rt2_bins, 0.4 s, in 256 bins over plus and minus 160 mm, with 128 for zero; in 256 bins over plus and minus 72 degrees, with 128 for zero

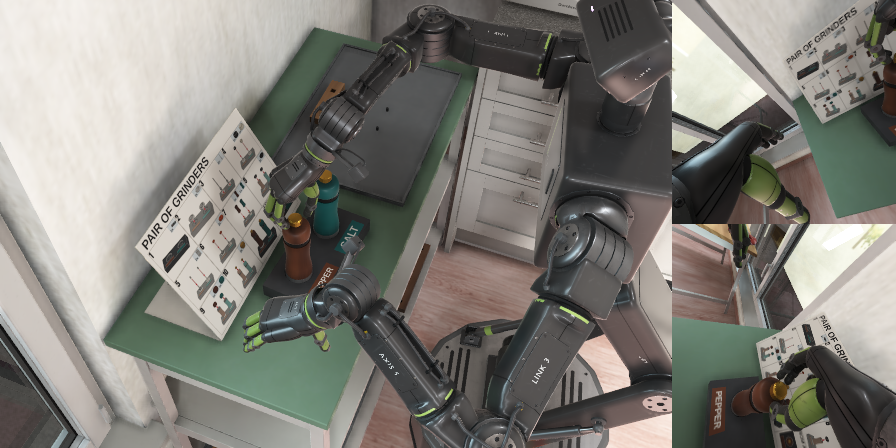R 541 98 998, 1 -2 -100, 76 65 -1, 33, tips 15 23 124, 24 71 125, 6 71 125, -10 41 65, -22 40 57. L 475 369 1025, 0 0 -100, -100 0 0, 96, tips 15 12 123, 21 -106 124, 4 -106 125, -13 -107 122, -28 -104 102. Base. Camera 260 935 2085, 15 -60 -78, -97 -23 0

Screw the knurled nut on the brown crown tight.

0 129 128 128 128 128 190 167 128 128 128 128 128 128 128 128 128 128 128 128 127 128 129 128 128 128 128 128 128 0 128 128 128 128 128 128 128 128 128 128 128 128 128 128 128 128 128 128
